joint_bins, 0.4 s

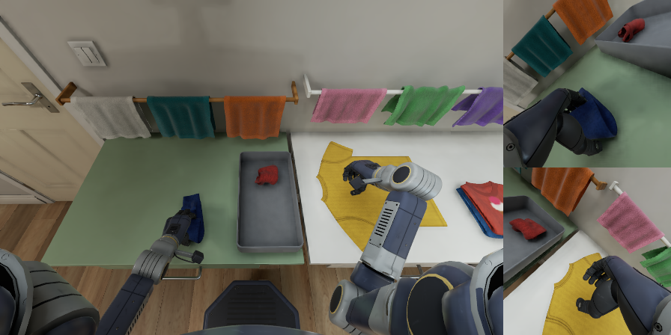R joints 27 9 2 108 20 -85 -31, 443 -324 972, 0 0 -100, 100 9 0, 37, tips 15 21 124, 21 73 125, 4 73 125, -13 73 122, -28 76 109. L joints -30 -36 19 102 -2 -21 17, 344 220 824, 20 -2 -98, -98 6 -20, 71, tips 15 -3 125, 21 -89 125, 4 -89 125, -13 -89 122, -28 -89 109. Torso joints 708. Base. Head 0 55. Camera 104 0 1559, 57 0 -82, 0 -100 0

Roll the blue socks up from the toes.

128 128 128 128 128 128 128 99 128 128 128 128 128 128 128 128 128 128 128 128 128 128 128 135 124 123 128 124 136 129 159 128 124 128 128 132 128 128 131 128 128 132 128 128 131 128 128 128 128 128 128 128
